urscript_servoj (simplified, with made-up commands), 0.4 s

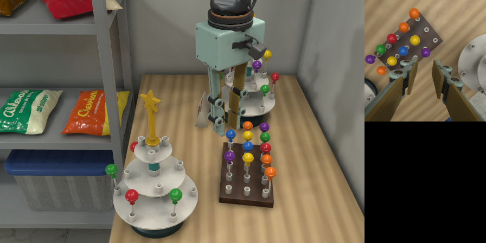R joints 36 55 78 -3 46 -68, 784 -556 194, -1 -4 -100, -56 83 -2, 32. Torso joints 221. Base. Camera 63 -458 704, 82 1 -58, 1 -100 0
servoj([0.6219, 0.9650, 1.3626, -0.0516, 0.8028, -1.1786])
rq_move(208)
set_torso([0.221])
set_base([0.000, 0.000, 0.0000])

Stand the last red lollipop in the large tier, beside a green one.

servoj([0.6812, 1.0756, 1.1546, -0.0537, 0.8797, -1.2874])
